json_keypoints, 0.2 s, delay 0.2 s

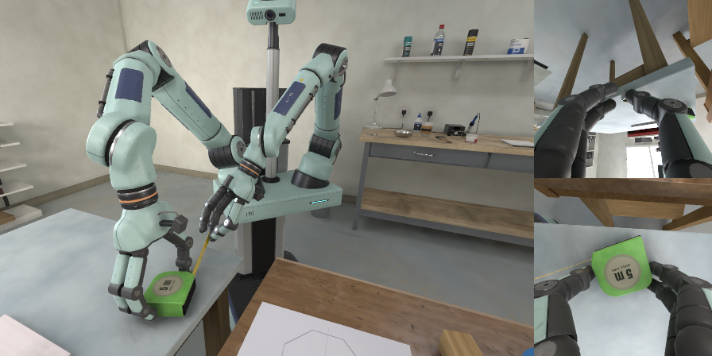R 572 -481 29, 10 10 -99, 70 -71 0, 83, tips 0 -56 177, 15 49 178, -15 49 178. L 405 -355 30, 13 -59 -80, 98 21 1, 12, tips 0 15 177, 15 -17 178, -15 -23 178. Camera 1002 -450 395, -87 36 -34, 38 92 1
{"right": {"points": [561.1, -493.1, 147.8, 536.2, -444.8, 29.1, 608.8, -518.1, 28.8], "thumb": [0.0, -56.2, 176.6], "index": [15.2, 49.5, 178.3], "middle": [-15.2, 49.5, 178.0]}, "left": {"points": [388.7, -284.6, 125.6, 420.3, -351.8, 29.9, 388.7, -358.6, 29.7], "thumb": [0.0, 14.8, 176.6], "index": [15.2, -17.0, 178.3], "middle": [-15.2, -23.3, 178.0]}}

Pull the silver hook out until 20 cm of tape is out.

{"right": {"points": [561.4, -493.0, 147.8, 541.9, -450.0, 29.0, 603.9, -513.0, 28.9], "thumb": [0.0, -47.7, 176.5], "index": [15.2, 42.8, 178.0], "middle": [-15.2, 42.9, 177.3]}, "left": {"points": [365.2, -273.7, 125.1, 392.5, -341.7, 29.3, 368.9, -346.8, 29.2], "thumb": [0.0, 14.9, 175.9], "index": [15.2, -7.7, 178.4], "middle": [-15.2, -15.4, 178.0]}}
